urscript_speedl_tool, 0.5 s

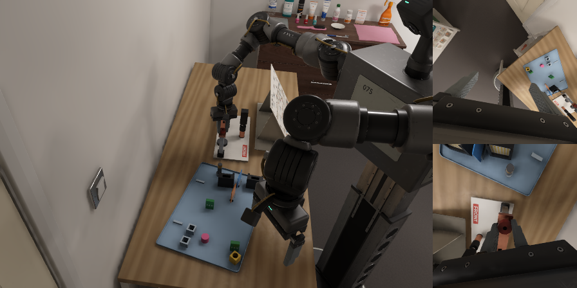R 75 997 1242, 0 100 0, -96 0 -29, 27. L 144 614 419, 0 100 0, -46 0 89, 110. Base. Camera 1952, 3 66 75, 100 -5 0

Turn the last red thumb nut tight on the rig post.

speedl(in_tool([0.002, -0.001, 0.000, 0.00, 0.00, 2.15]), a=5) # right
rq_move(217) # right
speedl(in_tool([0.000, 0.000, 0.000, 0.00, 0.00, 0.00]), a=5) # left
rq_move(0) # left
set_base([0.000, 0.000, 0.000])
